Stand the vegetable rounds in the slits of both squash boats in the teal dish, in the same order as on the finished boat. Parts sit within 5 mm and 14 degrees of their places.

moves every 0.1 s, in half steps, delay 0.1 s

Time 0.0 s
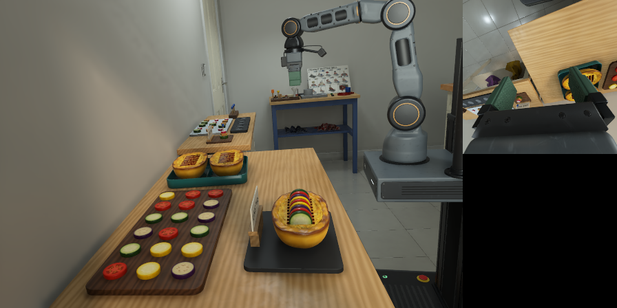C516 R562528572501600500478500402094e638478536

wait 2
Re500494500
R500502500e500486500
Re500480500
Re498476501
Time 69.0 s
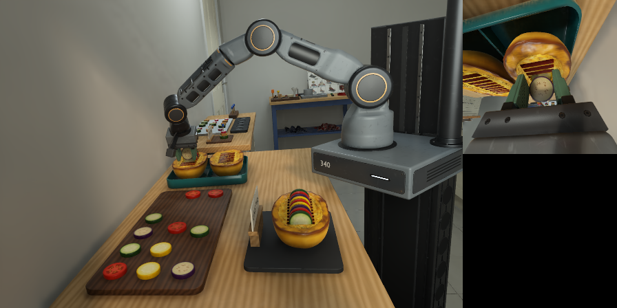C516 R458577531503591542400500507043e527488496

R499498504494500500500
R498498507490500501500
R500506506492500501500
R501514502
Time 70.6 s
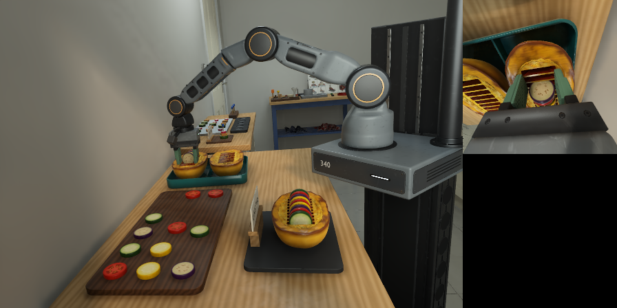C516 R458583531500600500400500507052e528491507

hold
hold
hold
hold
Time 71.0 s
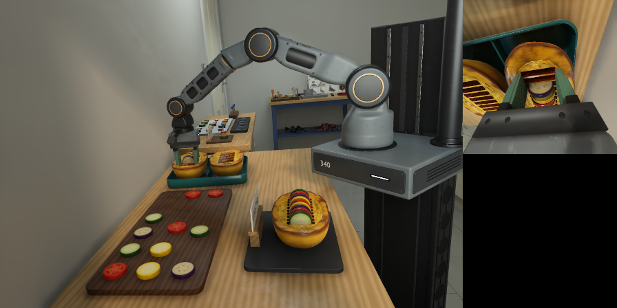C516 R458583531500600500400500507052e527492507

hold
hold
hold
hold
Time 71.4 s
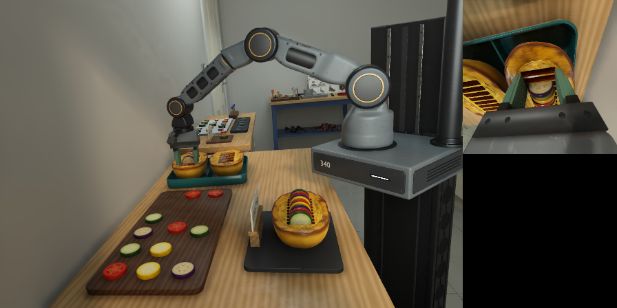C516 R458583531500600500400500507052e527492507

hold
hold
R500486500500500500506
R501470496496500501500
R504460469482500502500
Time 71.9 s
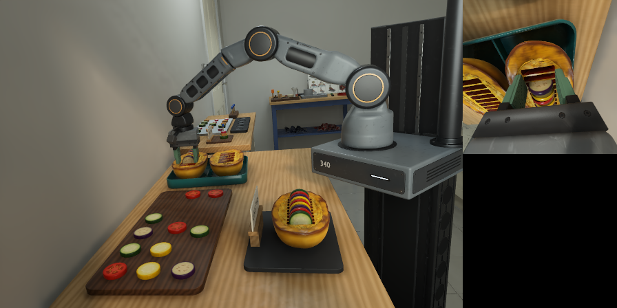C516 R458580531500600500400500507052e528491506

R509458438466498501500
R511468408454496503500
R514484385446494503500
R516500379441494501500
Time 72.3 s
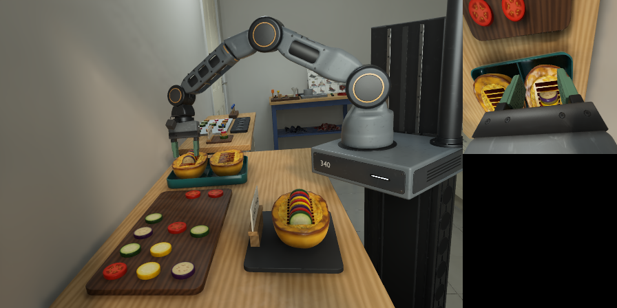C516 R459573518499597478400500505058e531485505

R515512381441494501500
R514528392441494501500
R514540409443496500500
R511548437447496499500
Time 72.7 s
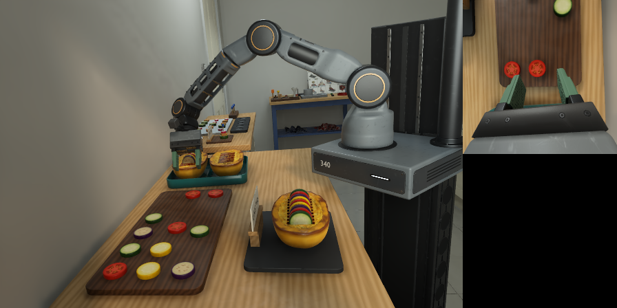C516 R463577491500576435400500500058e529487503

R506548462455496498500
R502538482470498499500
R502526493
R501512497496500501500
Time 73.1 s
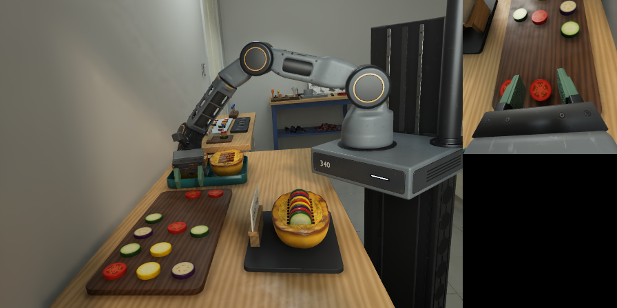C516 R464585483502556417400500498058e523501506

hold
hold
hold
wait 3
R506508500
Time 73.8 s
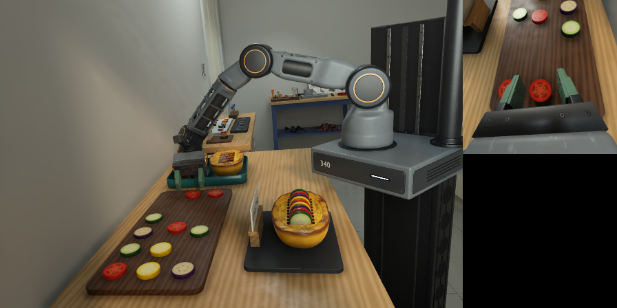C516 R464586483501554416400500498058e523502506

R511516501
R506516500
R502514499500500500497
R500514500500500500496
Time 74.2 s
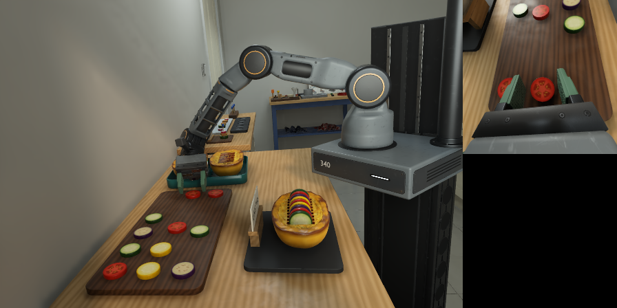C516 R465589483501554416400500498058e522503506

R500514500
R500510500
hold
R500502500502500499497
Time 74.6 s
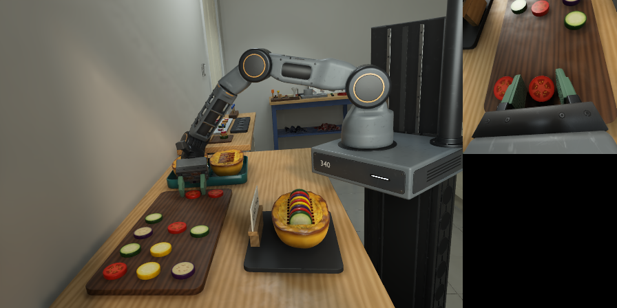C516 R465591483501554416400499498054e522505506

hold
R502502499499500498497
hold
R500502500500500500497
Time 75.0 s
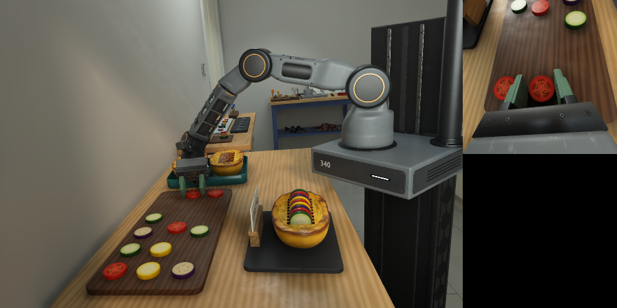C516 R465591483501554416400500498048e522505506

hold
R499502498499500498497
hold
R502502499502500499500
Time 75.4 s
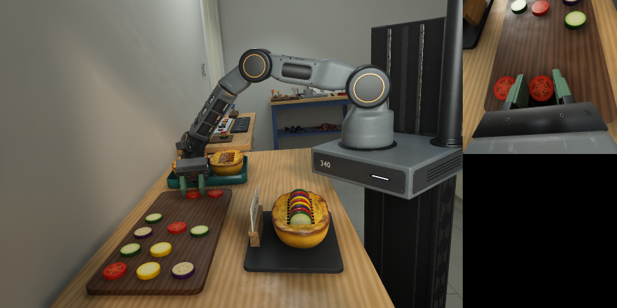C516 R465591483501554416400500498044e522505506

R502502499
hold
R500500500502500499497
R499492498510500499500
R499482498521502499500
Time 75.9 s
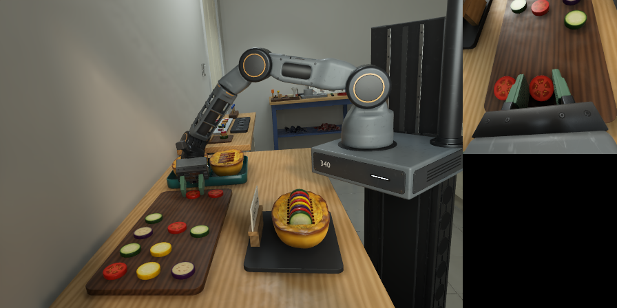C516 R465591483501555416400500498043e522505506

R499464504536502501500
R498450513547502501500
R494440527551504500500
R491440541552504499500
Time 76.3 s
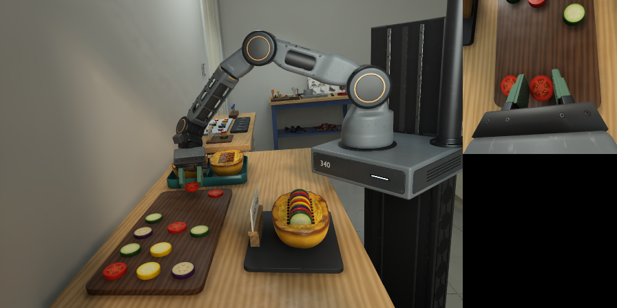C516 R465584484500574433400500500042e526491501

R489450556552502499500
R488460565550502498500
R486472572550504498500
R486482578551504500500
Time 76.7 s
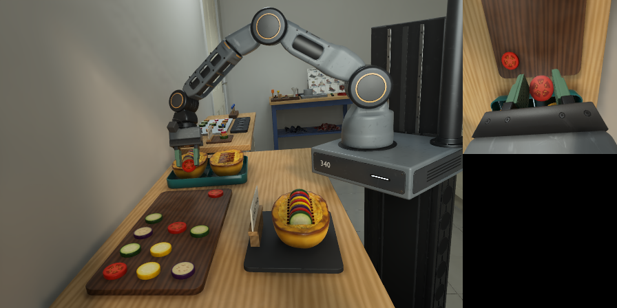C516 R463573496500594466400500502042e532480497

R487492580552502497500
R486498583552502497500
R486510578552504497500
R488516572552504497500
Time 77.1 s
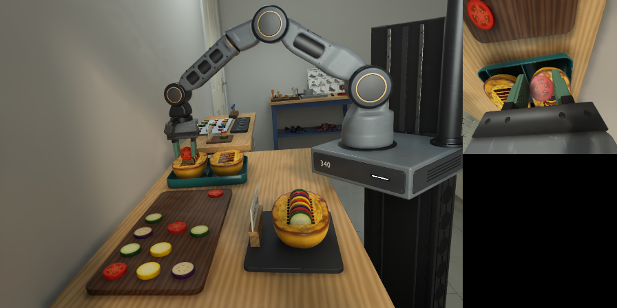C516 R460571511500600500400500504042e532480496

R491524556547502497500
R493526542539502497500
R498524524523502499500
R499518511510500499500
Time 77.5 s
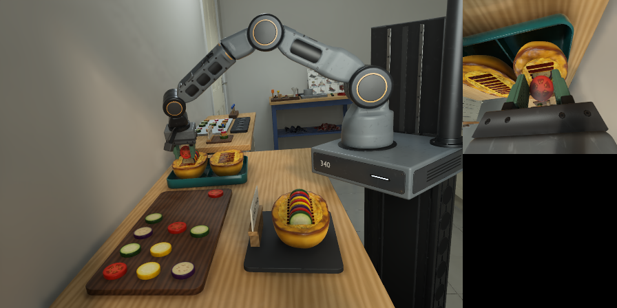C516 R458575526502593538400499507042e528485495

R501510504504500499500
hold
hold
hold
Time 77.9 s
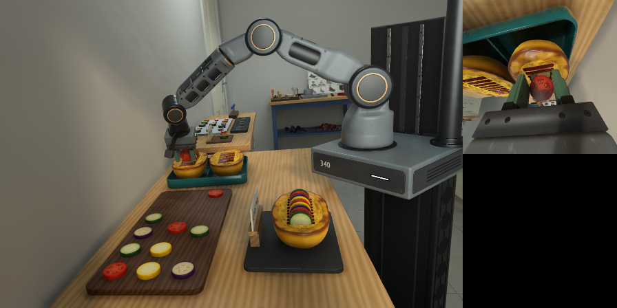C516 R457577528503591542400500507042e527487495

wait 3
R501506502
R500512506497500499500
R499516504
R500516500496500501500
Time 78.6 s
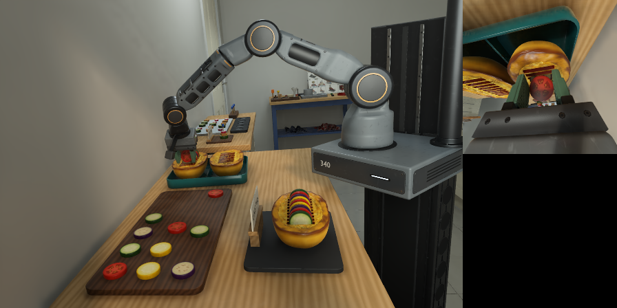C516 R458579529503591541400500507042e526488495

R499512498484500503500
R499508498471500501500
R499506498465500501500
R501506496463500504500
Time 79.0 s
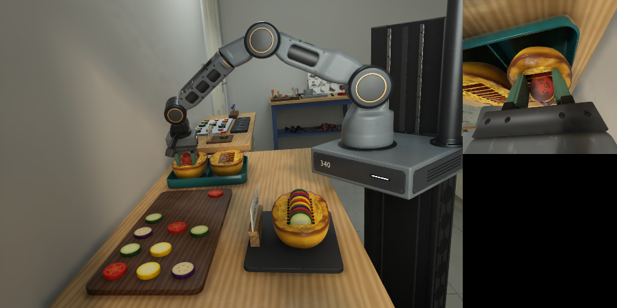C516 R458581528502595530400500507042e526489498

R501506496463500504500
R499506498465500503510
R499506498479500501500
hold
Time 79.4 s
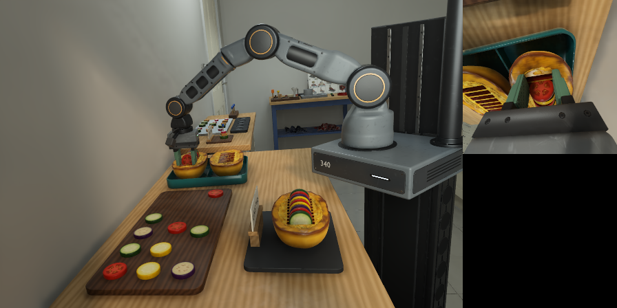C516 R457582527500600501400500508043e527490504

hold
hold
R500500500498500501500
hold
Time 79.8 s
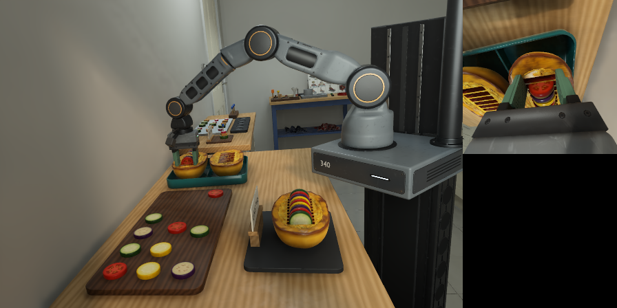C516 R457583527500600500400500507053e527491505

hold
hold
hold
hold
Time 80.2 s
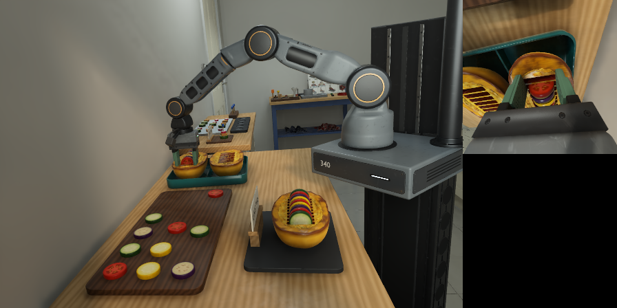C516 R457583527500600499400500507053e527491505

hold
hold
R500496500500500500506
R500486500
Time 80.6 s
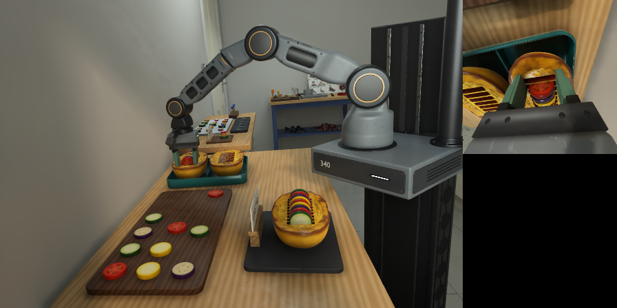C516 R457583527500600500400500507053e527491505

R500472494497500499500
R495462466489500499500
R486460433477500501500
R481470401469500502500
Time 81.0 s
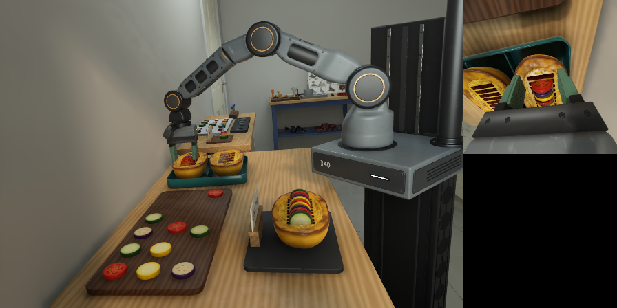C516 R457576522500600494400500508059e528488504

R477482381463500504500
R475492371459500503500
R475496371459500503500
R476502373459500503500
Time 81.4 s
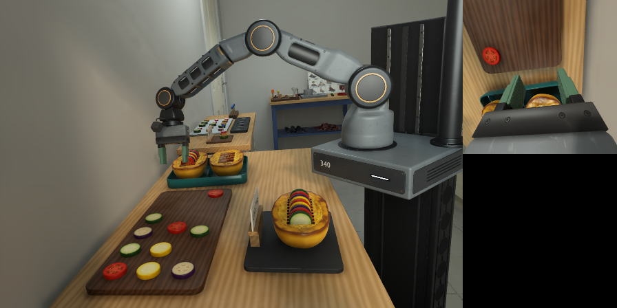C516 R452573496498594466400500508059e527488498

R475506371459500503500
R474514374459500503500
R476520377459500503500
R479528389459500503500
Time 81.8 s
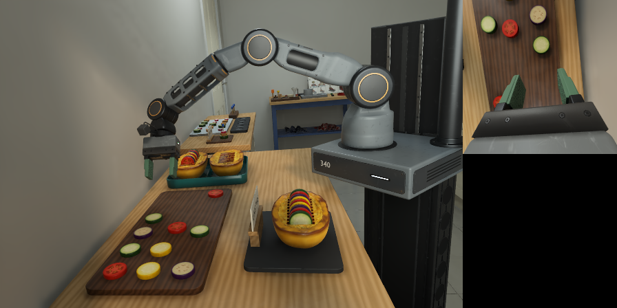C516 R446574468496580440400500507059e523494491

R481534401459500503500
R486542427463500502500
R490544453469500502500
R494536477480500503500
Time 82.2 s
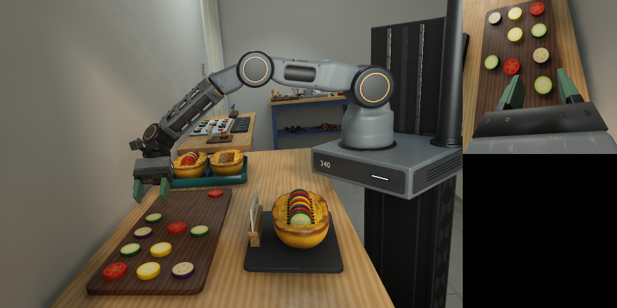C516 R442582449495560420400501507059e518507486

R497526491
hold
R502504499
hold
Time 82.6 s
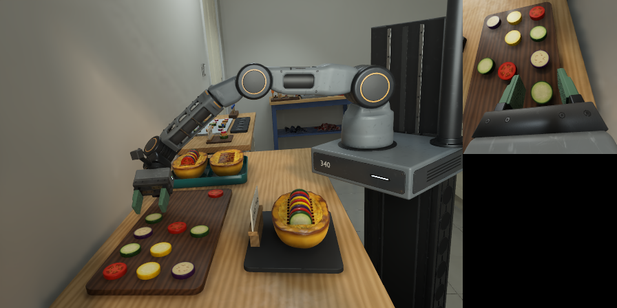C516 R442586447494555416400500507059e517515486

hold
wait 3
R501510504
R503518508
R502516506
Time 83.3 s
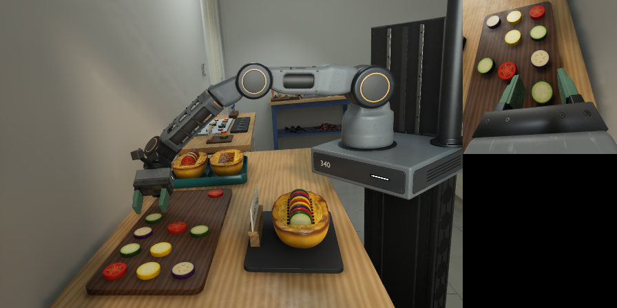C516 R442587447494555416400500507059e517515486

R501512502500500500497
R502514499
R502516499
R500508500500500500497
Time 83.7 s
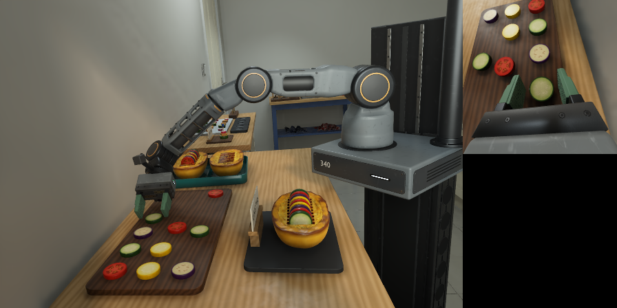C516 R442590448494555416400500507059e516518486

hold
R500502500500500500497
hold
R500500500500500500497
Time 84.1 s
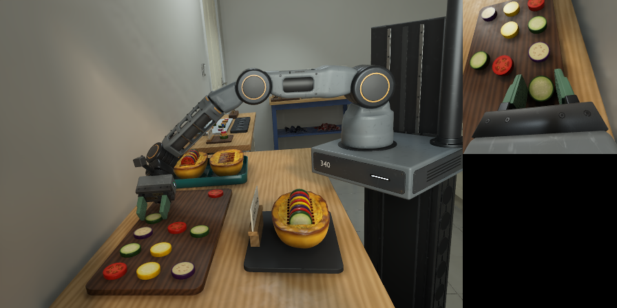C516 R442592448494555416400500507050e516519487

hold
R500500500499500498497
hold
hold
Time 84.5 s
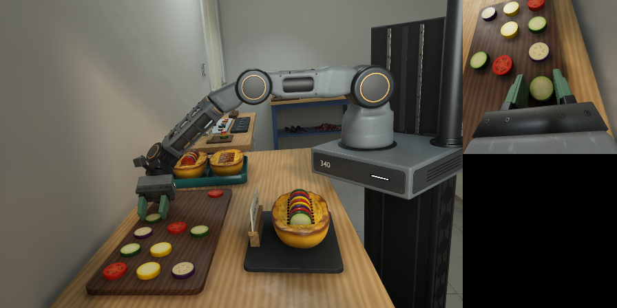C516 R442592448494554416400500507046e516519487

R500488500511500501497
R501474504523500499500
R504450518537500498500
R507436540547500497500
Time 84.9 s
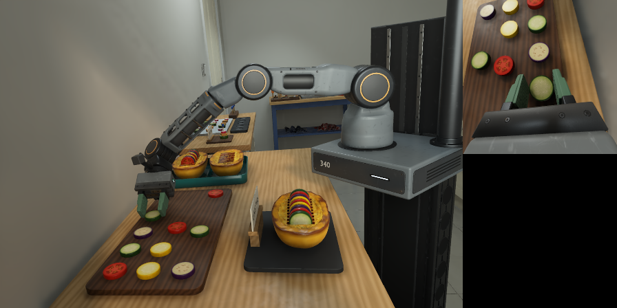C516 R442589448495561421400500507044e517514485

R513432570550500498500
R519442595551500495500
R522456609551500495500
R523468617554500497500
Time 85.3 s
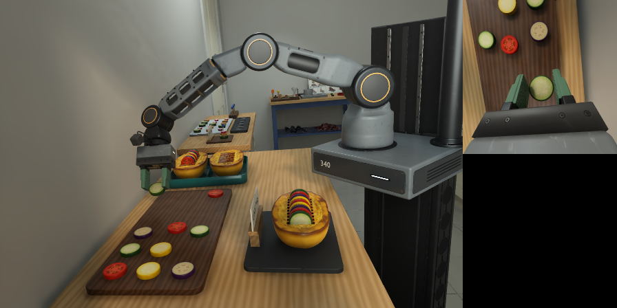C516 R445576462496585448400500507044e522495486

R522480621553500495500
R523488623551500495500
R525496625551500495500
R525502625554500497500
